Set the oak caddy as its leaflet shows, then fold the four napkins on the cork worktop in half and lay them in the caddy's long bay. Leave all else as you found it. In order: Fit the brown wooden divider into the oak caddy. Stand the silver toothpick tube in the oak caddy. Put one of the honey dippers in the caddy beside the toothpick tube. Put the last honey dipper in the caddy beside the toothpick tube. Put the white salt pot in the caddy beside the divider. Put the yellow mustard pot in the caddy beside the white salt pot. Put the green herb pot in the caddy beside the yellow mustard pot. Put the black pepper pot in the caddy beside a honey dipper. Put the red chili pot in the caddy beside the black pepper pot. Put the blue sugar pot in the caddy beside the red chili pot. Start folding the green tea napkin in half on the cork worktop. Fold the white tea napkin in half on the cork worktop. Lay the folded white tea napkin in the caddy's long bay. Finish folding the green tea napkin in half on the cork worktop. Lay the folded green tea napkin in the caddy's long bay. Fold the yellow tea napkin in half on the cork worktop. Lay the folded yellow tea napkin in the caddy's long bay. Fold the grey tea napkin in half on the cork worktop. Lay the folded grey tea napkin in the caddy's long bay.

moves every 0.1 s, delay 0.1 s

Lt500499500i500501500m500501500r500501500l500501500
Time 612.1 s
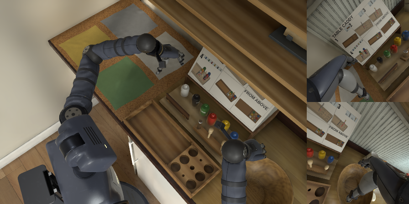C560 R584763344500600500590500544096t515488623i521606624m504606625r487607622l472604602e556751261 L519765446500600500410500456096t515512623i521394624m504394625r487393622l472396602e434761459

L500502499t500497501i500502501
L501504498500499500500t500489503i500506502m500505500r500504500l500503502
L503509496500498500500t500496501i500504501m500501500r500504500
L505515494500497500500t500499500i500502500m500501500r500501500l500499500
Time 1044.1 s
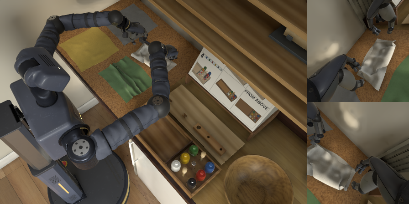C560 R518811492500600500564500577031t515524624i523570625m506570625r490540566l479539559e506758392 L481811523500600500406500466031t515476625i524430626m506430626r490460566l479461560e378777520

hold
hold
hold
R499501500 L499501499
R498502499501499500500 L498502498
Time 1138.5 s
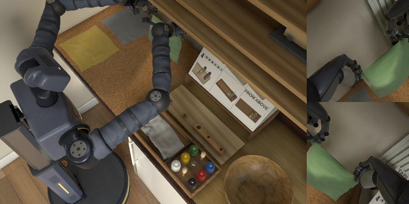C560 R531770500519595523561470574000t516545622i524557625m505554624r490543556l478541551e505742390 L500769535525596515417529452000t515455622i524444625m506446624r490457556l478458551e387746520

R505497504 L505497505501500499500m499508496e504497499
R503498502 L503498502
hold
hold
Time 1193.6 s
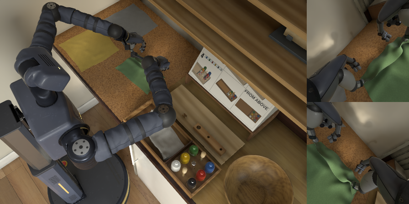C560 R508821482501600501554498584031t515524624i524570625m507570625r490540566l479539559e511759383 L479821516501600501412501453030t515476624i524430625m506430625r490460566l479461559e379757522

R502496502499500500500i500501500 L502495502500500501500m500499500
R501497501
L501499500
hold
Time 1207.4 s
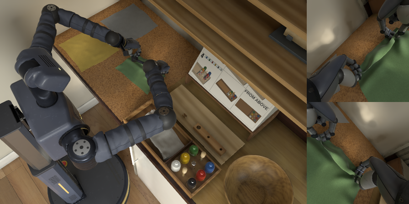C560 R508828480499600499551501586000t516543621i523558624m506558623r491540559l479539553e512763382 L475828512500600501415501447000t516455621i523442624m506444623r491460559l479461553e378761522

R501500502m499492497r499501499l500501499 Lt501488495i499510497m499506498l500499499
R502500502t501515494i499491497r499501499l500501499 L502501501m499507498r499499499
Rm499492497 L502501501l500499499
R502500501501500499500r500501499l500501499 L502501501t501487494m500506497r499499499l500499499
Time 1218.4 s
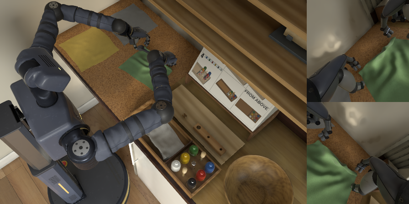C560 R517818486502600502563497578042t514518624i524575625m506576626r490540566l479539560e510758386 L484818521502600501414503449042t515481624i524425625m506425626r490460566l479461560e382756522

R496502492499501501500 L493502494
R498501495 L495501496499500501500
R498500498
hold
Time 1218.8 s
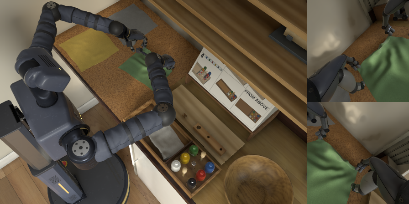C560 R515818482501600501564498577043t514518624i524576625m506577626r490540566l479539560e511758383 L480818519502600501414502449043t515482624i524424625m506424626r490460566l479461560e380757522

R500500500
hold
hold
R499500498 L498501497
R497501496501500499500 L495501493501500499500
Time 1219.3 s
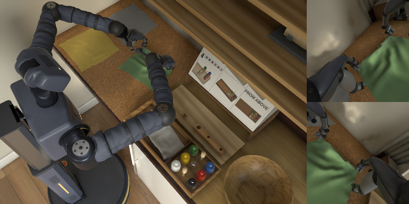C560 R514818482501600501564498577043t514518624i524576625m506577626r490540566l479539560e511758383 L480819518501600501414501450043t515482624i524424625m506424626r490460566l479461560e380757522

R494502492 L490502488
R492504488501500499500 L486503483501500498500
R490505486502500499500 L482505478501500498500
R489506484502500498500 L480506475501500498500
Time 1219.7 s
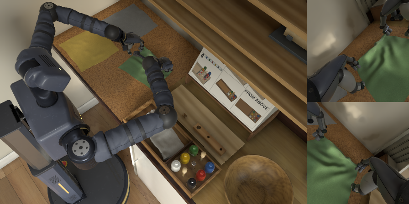C560 R512820479503600503564496577043t514518624i524576625m506577626r490540566l479539560e512758381 L476820513504600502414504449043t515482624i524424625m506424626r490460566l479461560e376757522

R489506484502500498500 L480505475501500498500e486503500
R489506485502500499500 L481506476501500498500e488502500
R491506488501500499500 L485506481501500499500e493502500
R494506491 L489507486501500499500
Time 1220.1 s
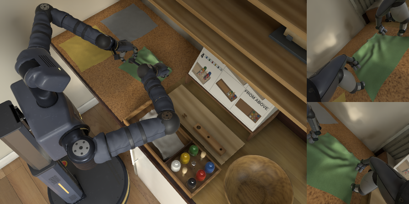C560 R507822472506600507564491576043t514518624i524576625m506577626r490540566l479539560e515759374 L467822502507600504414508450043t515482624i524424625m506424626r490460566l479461560e370760522

R496507495500500500500 L493507492
R498508497 L496508496
R499507499 L498508498
R500507499 L499508498
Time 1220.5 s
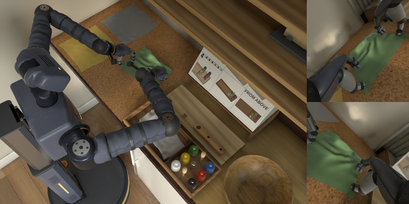C560 R506826470506600507564491576043t514518624i524576625m506577626r490540566l479539560e515761374 L465826499508600505414509449043t515482624i524424625m506424626r490460566l479461560e370761522

R500506499 L500507499
R500505499 L499506500
R498504498 L498504499
R497503497 L497503498
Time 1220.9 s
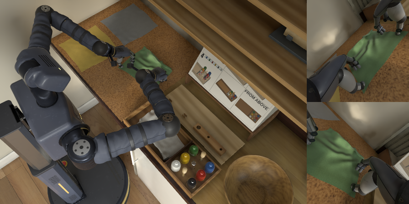C560 R505828470506600507564491576043t514518624i524576625m506577626r490540566l479539560e515762374 L464828499508600505414509450042t515481624i524424625m506424626r490460566l479461560e370762522

R495502495t501499500 L496503497
R492502494 L494503496t501503501
R490501492t501496501 L493502495
R488501490t501494501 L491502493t501507502
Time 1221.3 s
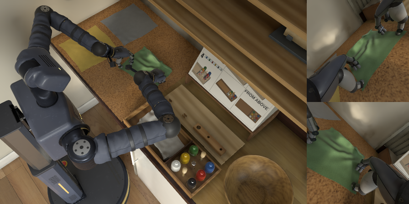C560 R503828468506600507564491576039t515522624i524576625m506577626r490540566l479539560e516762373 L463828498508600505414509450037t515477623i524424625m506424626r490460566l479461560e369762522

R487501489 L490502492t501509502
R487502488t501493501 L490502492t501511501
R487502489t501493501 L490503493t501512501
R488502489t501492501 L490503493t501512501
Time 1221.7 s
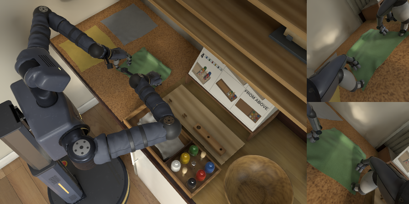C560 R498828463506600507564491576041t515520624i524576625m506577626r490540566l479539560e516762371 L459828495508600505414509450039t515478624i524424625m506424626r490460566l479461560e366763521

R487502489 L489503493t501512501
R487502488t500492500 L489503493t501512500
R487502488t500492500 L489503493t501513500
R487502489t500492500 L490503492
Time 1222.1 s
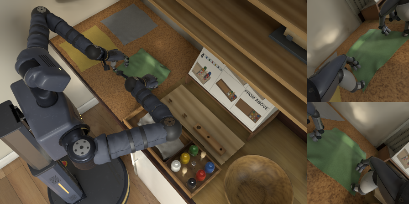C560 R493828458506600507564491576043t515518624i524576625m506577626r490540566l479539560e517762369 L456828492508600505414509450043t515482624i524424625m506424626r490460566l479461560e364763521

R487502489 L490503492t500511500
R487502489 L490503492
R487502489 L489503493
R487502489 L489503493e495497500
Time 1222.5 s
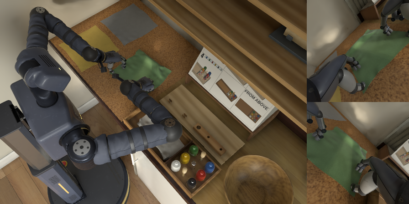C560 R488828454506600507564491576044t515517624i524576625m506577626r490540566l479539560e517763369 L452828489508600505414509450045t515484624i524424625m506424626r490460566l479461560e362764521

R488502489 L490503493t500508501e496498500
R489502491 L492502494t500508501
R492501493 L494502495
R495499496 L496501497t500507501
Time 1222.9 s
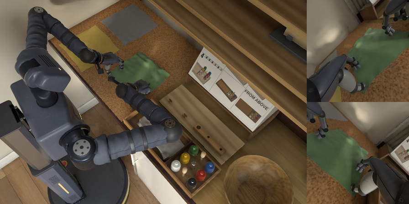C560 R484828451505600507564491576044t515517624i524576625m506577626r490540566l479539560e517763368 L449828487508600505414509450046t515485624i524424625m506424626r490460566l479461560e361763521

R498496499t500494501 L498497499t501506501
R501493502 L500493501t501504501
R503489504t500503500 L503490503t500498500
R504488505t500506500 L505488504t500493499
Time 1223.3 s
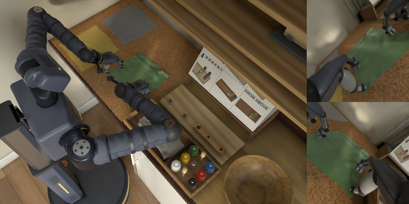C560 R484825451506600507564491577049t515512625i524576625m506577626r490540566l479539560e517761368 L449825488507600504414509450051t515490625i524424625m506424626r490460566l479461560e360762520

R507489507 L508488507
R510490511499500501500 L512489511499500501500t500495499
R514491516498500501500 L517491515498500502500
R517493519498500502500 L520493518498500503500
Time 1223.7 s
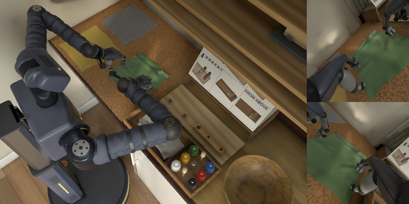C560 R487821455505600505564493577044t515517625i524576625m506577626r490540566l479539560e517759369 L453821491507600504414507450044t516483624i524424625m506424626r490460566l479461560e361761521

R517495519498500502500 L520495519499500503500
R515495517498500502500 L518495517499500502500
R509497510 L510497510
L503499503
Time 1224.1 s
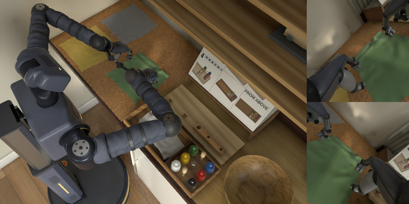C560 R494819462502600502564497577044t515517625i524576625m506577626r490540566l479539560e516757372 L461819499503600501414503449043t515483624i524424625m506424626r490460566l479461560e366759521

hold
hold
hold
hold
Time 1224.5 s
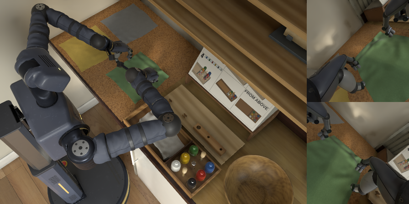C560 R494819462502600502564497577044t515517625i524576625m506577626r490540566l479539560e516757372 L461819499503600501414503449043t515483624i524424625m506424626r490460566l479461560e366759521

R502499502 L503499503500500501500e504496500
R504499504499500500500 L505499505e506496500
R503499504 L504499503e504498500
Le501498500
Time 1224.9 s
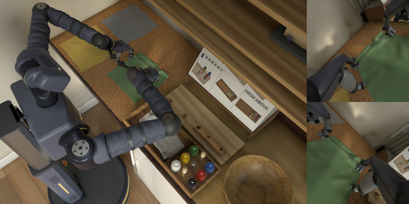C560 R495819463502600501564498577044t515517625i524576625m506577626r490540566l479539560e516757372 L463819500502600501414502449043t515482624i524424625m506424626r490460566l479461560e368758521

hold
hold
hold
hold
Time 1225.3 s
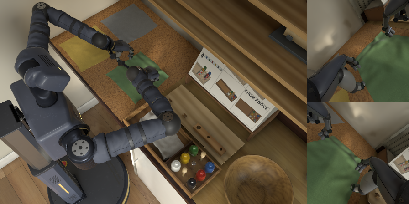C560 R495819464502600501564498577044t515517625i524576625m506577626r490540566l479539560e516757373 L463818500502600501414502449043t515483624i524424625m506424626r490460566l479461560e368757522

R501501500 L500501500
R501503500 L500503500
R501506499500500501500 L500506499
R502508499 L501509499
R503510499 L501511498
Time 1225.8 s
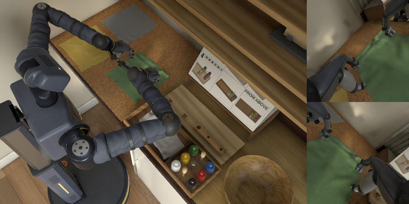C560 R495821464501600501564498577044t515517625i524576625m506577626r490540566l479539560e516758372 L463821500502600501414502449043t515483624i524424625m506424626r490460566l479461560e368758522

R503511500 L501512498
R502511500 L501511498
R501510500499500500500 L501510499
R501507499 L500508499
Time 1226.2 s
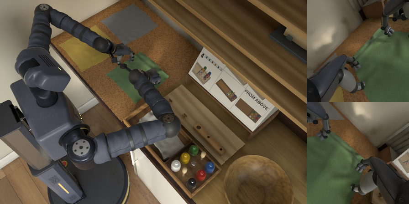C560 R496826463501600501564499577044t515517625i524576625m506577626r490540566l479539560e516761373 L463826499502600501414502449043t515483624i524424625m506424626r490460566l479461560e370760522

R501506499500500500500 L500506499
R501505500 L500505499
R500505500 L500504500
R499504500 L500504500
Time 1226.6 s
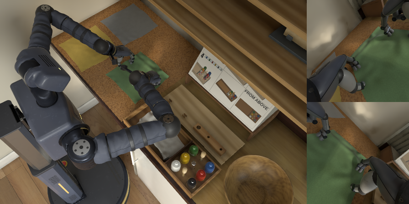C560 R497828463501600501564499577044t515517625i524576625m506577626r490540566l479539560e516762373 L463828499502600501414502449043t515483624i524424625m506424626r490460566l479461560e370761522

R500503500 L500503500
R500502500 L500503500
Rt500502500m500499500 Lm500501500
Rt500506499i500497500m500497499r500500499l500500499 Lt500494500i500503500m500504499r500500499l500499499
Rt501512498i500495499m500494498r500500497l500500497 L500503501t501488498i499506499m500507498r500500497l501500498
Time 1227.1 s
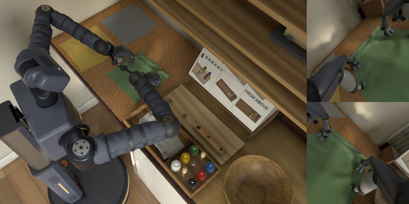C560 R496828463501600501564499577043t515518625i524576625m506576626r490540566l479539560e516762373 L463828499502600501414502449043t515482624i524424625m506424626r490460566l479461560e371761522

R501502501t502520496i499491499m500491498 L500503501500500499500t502479496i499510498m500510497l501500497
Rt502524494i499489498m499489497r500500497l501501497 L501503502t502475494i499511498m500510497r500500497l501500497
Rt501518495i499490498m499491498r500500497l501501498 Lt502481495i499509498m499509498r500500497
R501501501t500508498i500492499m500494499r500500497l501501498 L501501501t500492498i500506499r500500497l501500497
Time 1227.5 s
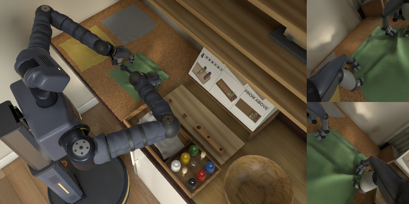C560 R497829463501600501564499577017t516535621i523567624m506567623r490540563l479540557e516762373 L463829499503600501414503449016t516465621i523434624m506435623r490460563l479461557e370762522

Rt500498501i500497500m500498501r500500497l500500498 L500501500501500500500t498517505i501495502m500494503r500500502l500500502
R501500501t499495503i500500501l500500498 L501501500t498517506i501495503m501494504r500500505l500500504
Rt499493503i500502501m500501502r500501500l501500500 L501501500500500499500i501494503m501495503r500500503l500500502
R502500502501500500500t499491503i501503501m500503502r500500502l500500503 L502502501t499506502i501498501m500500501r500500502l500500502
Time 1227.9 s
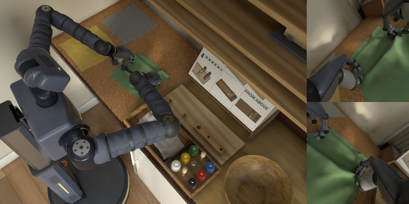C560 R497829464501600501564499577007t516539621i523561624m506562623r490540560l479540554e516763373 L464829499503600502414504450018t515467623i523435625m506434625r490460565l479461558e371762522

R502500502t499490503i501505502r500501505 L501503501500500500500t500499501i500501500m500502500
R502501502t499495502i501504501r500500506l500499505 L501503501t501493499i500505499m500504499r500499498l500499499
Rt500501500i500500501m500499500r500500503l500499503 L502503502501500500500t501488497i499507498m500506498r500500497l501500497
R502502502500500499500t500507498i500496499m500496499r500500499l500499500 L503504503501500499500t502483495i499508497m500507497l501500497
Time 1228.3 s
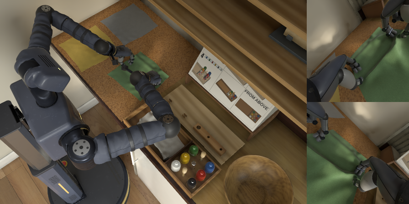C560 R498829465501600502564498577016t515533623i524564625m506564625r490540564l479540557e516763373 L464828499504600502414504450017t515468624i524435625m506436625r490460565l479461559e371762522

Rt501514496i499492498m500493498r500500497l500500497 Lt502481493i499508497m499507497r500500497l500500498
R502502502t502519493i499490496m500491496 L503502502501500499500t502487495i499506498m499506498l500500498
R501501501500500500500t502515494i499491497m500492497r500500497l501501497 L502501501501500499500t501492497i499505499m500504499r499500497l500500498
R501501501t501512495i499493498 L501500501501500498500t501496499i500503500m500502500r499500497l501499498
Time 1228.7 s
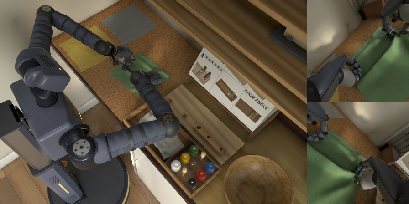C560 R498829465502600502564497577000t516544621i523559624m506559623r491540563l479539556e515763374 L466829500505600503414506450000t516452619i523444622m506444622r491460561l479461556e371762522

R502500502501500499500r500500497l501501498 L502500502t499512505i501497503m501497503r500500506l500500505
Rt501512495i499493498m500493497r499500497l500500498 L502501502501500499500t499510505i501498502m500499503
R502501502501500499500t501513495i499493498l500500498 L502501501501500499500i501499502
R502501502501500499500i499492498m500492498r500501497l500500498 L502502501t500500501i500499500m500501500r500499501l500500501
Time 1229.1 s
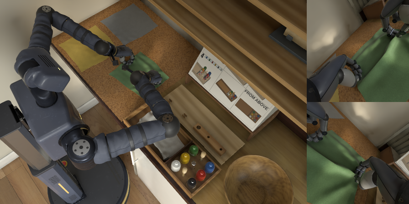C560 R499829466503600503564496577000t517544621i523558624m506557623r490540559l479540553e515763374 L466829501508600505414509450000t516458623i523443625m506443625r490460566l479461559e371763522

R501501501501500499500m499492497r500501498l500501498 Lt501489496i499506498m500505497r500500497l500500498
R501502501501500499500t501514494i498491497 L501503501500500500500t502480491i498510496m500510495
R501502501t501515494m499492497r500501499l500501499 Lt502480491r500500497l501500497
Rm500492497 Lt502486493r500500497
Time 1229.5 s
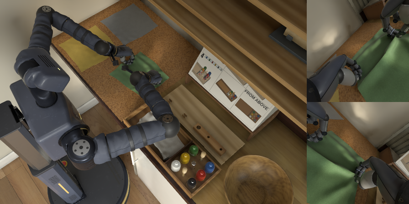C560 R499829466505600505564493577000t517544621i523557624m506556623r490541557l478541551e515763374 L467829501508600505414509450000t516452621i523446624m506447623r491460563l479461558e371763522

Rr500502499 Lt499507504i501498502m500499503r500500503l500500502
Rt501516493i499490496 Lt499505504i501500502m500501503
Lt499503503i500501502m500502502
L500503500t500499501i500505500m500504500
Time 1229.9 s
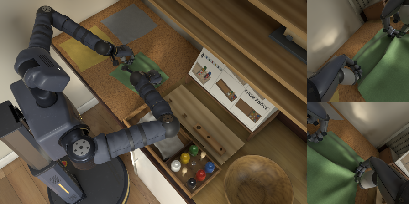C560 R499829466505600505564493577000t517544622i523558624m506556624r490543556l478542551e515763374 L467829501508600505414510450000t515454623i524445625m506447625r491460565l479461559e371763522

Ri498490497 Li500507499m500505500
Lt500498500i499506498m500502499
Lt500490496i497508497m499506497r500500498l500500499
Rm499491496 L499503499t501481492i496511495m499510494r500500497l501500497
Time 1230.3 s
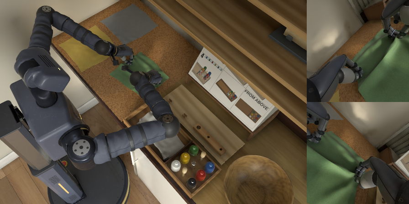C560 R499829466505600505564493577000t517544622i524557625m506556624r490543556l478542551e515763374 L467828501509599505414510450000t516455625i525448626m507449626r491460566l479461559e371763522

R501502501500499500500 L500502500t502478489i496513494m498512493l501500498
R501502501500498500500t501516493m500492496 L500499500499499501500t501485493i497509496m499508495r500500499
R501501500500498500500 L500495500t500498498i499502498m500501498r499500502l500500502
R501501500500497500500 L501492500499498501500t500512502i500495500m502490502
